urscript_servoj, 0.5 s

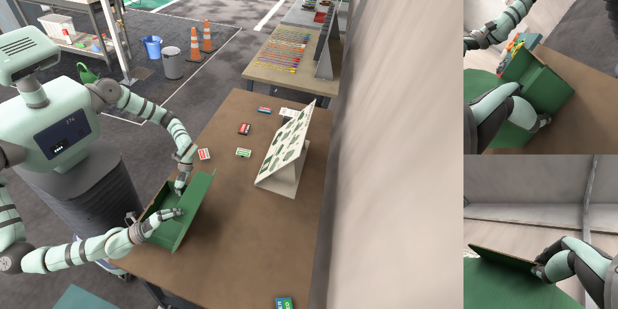R joints 50 34 -39 84 30 17 31, 633 -29 1018, 53 81 -26, 38 5 92, 0, tips 14 34 103, 18 43 105, 4 47 106. L joints 38 40 -27 98 95 -84 -18, 495 140 814, 9 0 -100, -20 98 -2, 3, tips 12 -29 104, 17 -44 104, 4 -45 104. Torso joints 219. Base. Camera 942 -302 1695, -31 62 -72, 88 48 4
servoj([0.8676, 0.5967, -0.6762, 1.4694, 0.5210, 0.2898, 0.5442]) # right
rq_move(255) # right
set_thumb([0.014, 0.034, 0.103]) # right
set_index([0.018, 0.043, 0.105]) # right
set_middle([0.004, 0.047, 0.106]) # right
servoj([0.6718, 0.6930, -0.4798, 1.7138, 1.6560, -1.4705, -0.3122]) # left
rq_move(245) # left
set_thumb([0.012, -0.029, 0.104]) # left
set_index([0.017, -0.044, 0.104]) # left
set_middle([0.004, -0.045, 0.104]) # left
set_torso([0.219])
set_base([0.000, 0.000, 0.0000])

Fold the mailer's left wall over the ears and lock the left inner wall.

servoj([0.8765, 0.5722, -0.7095, 1.3844, 0.4543, 0.4204, 0.4991]) # right
set_thumb([0.019, 0.064, 0.085]) # right
set_index([0.016, 0.023, 0.094]) # right
set_middle([0.004, 0.031, 0.098]) # right
servoj([0.6664, 0.6857, -0.4839, 1.6985, 1.6421, -1.4660, -0.3284]) # left
rq_move(255) # left
set_thumb([0.017, -0.060, 0.086]) # left
set_index([0.016, -0.025, 0.093]) # left
set_middle([0.004, -0.036, 0.099]) # left
set_torso([0.218])
set_base([0.000, 0.000, -0.0002])
